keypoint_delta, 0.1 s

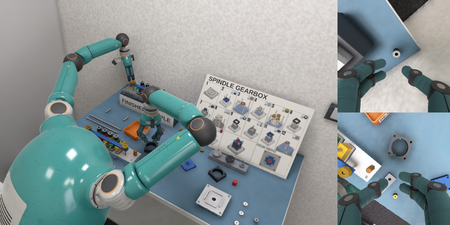R -24 892 944, 0 100 1, 97 0 24, 18, tips 0 -18 145, 12 17 146, -12 17 147. L -164 915 1483, 16 99 4, -28 1 96, 27, tips 0 23 145, 12 -22 147, -12 -21 146. Base. Camera 1014, 4 62 79, 100 -7 0

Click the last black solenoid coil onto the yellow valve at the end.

R544506487506500500497500498t500500500i500500500m500500500 L500536503502500499503500509i500500500m500500500 B500500500
